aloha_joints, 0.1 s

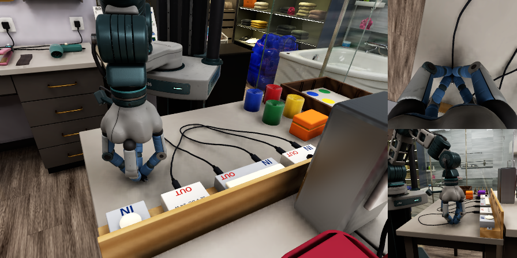R joints 12 -38 29 106 0 44 -85, 568 134 19, 0 0 -100, -35 94 0, 10, tips 0 -13 155, 13 0 154, 0 16 156, -16 0 156. Torso joints 576. Base. Camera 908 334 360, -83 -20 -53, -26 96 5
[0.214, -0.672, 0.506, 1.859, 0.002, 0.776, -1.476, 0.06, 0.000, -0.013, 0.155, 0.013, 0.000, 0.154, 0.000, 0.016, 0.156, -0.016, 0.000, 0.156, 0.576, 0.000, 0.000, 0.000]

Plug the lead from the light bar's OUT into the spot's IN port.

[0.214, -0.672, 0.509, 1.858, 0.002, 0.775, -1.476, 0.05, 0.000, -0.016, 0.156, 0.016, 0.000, 0.155, 0.000, 0.015, 0.155, -0.015, 0.000, 0.155, 0.576, 0.000, 0.000, 0.000]
